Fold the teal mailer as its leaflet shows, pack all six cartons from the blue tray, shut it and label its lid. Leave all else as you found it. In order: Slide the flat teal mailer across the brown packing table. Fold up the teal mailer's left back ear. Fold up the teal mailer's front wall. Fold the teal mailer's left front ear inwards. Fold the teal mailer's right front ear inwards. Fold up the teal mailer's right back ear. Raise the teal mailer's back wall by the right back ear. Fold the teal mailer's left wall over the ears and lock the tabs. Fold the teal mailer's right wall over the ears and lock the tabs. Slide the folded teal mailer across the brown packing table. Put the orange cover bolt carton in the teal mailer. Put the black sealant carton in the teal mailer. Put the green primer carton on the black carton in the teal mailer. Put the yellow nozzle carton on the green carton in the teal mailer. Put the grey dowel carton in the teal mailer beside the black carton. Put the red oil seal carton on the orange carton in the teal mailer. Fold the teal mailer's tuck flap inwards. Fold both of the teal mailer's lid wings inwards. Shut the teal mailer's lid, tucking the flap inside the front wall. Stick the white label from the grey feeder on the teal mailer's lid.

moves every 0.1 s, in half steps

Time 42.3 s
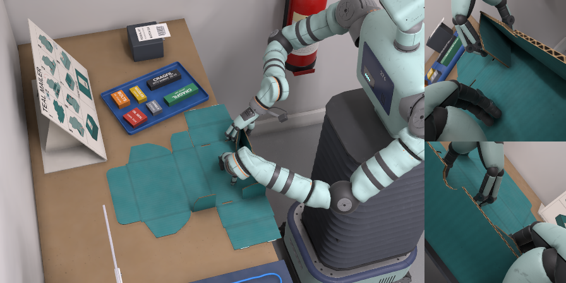C550 R531866564492600497410491457022t511524603i517554603m503563604e566838649 L522869532495600499536501407048t512492604i518431605m503431605e598838491

R506492485503500495500
R506494485501500494500t504518494i500492498m500492499 Lt502496501
R505496487501500494500t503513496i500493498
R507496489t503513496i500494498m500493499
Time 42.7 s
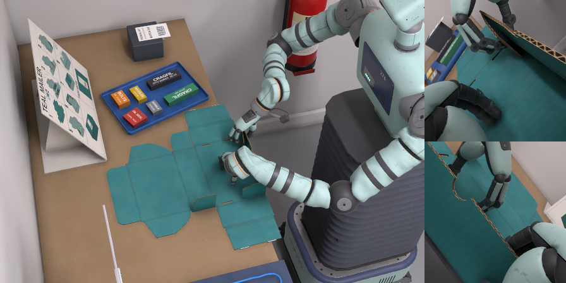C550 R533865562496600499410496457011t512529602i517549602m503556603e565839645 L522869532495600498536500407048t513492605i518431605m503431605e598838491

R507496489501500496500t504519493i500493498m500494499 L502520499
R506496491501500496500t504519492i500493498 Lt501497500i500501500m500501500
R506496491501500496500t505519492i500489496m500494499 Lt500493499i500504500m500502500
R509496490t505517493i500488496 Lt501490499i500506500m500503500
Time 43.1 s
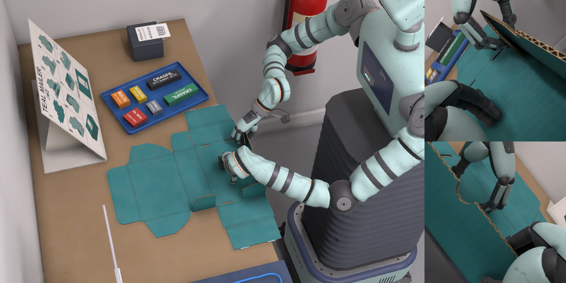C550 R534865562498600500409498458005t512533602i518550603m503549602e565839643 L522869532495600498536500407049t512493605i518432605m503432605e598838491

R509496488500500498500t504513496i500490497m500498500 Lt501489499
R509496490500500498500t503508497i499492498m500501501 Lt501490500i500502501m500501500
Rt503505499i499495499m500503502 Lt501492500i500501500m500499500
R504498493t502503499i500498499m500502501 Lt501493500i500499500
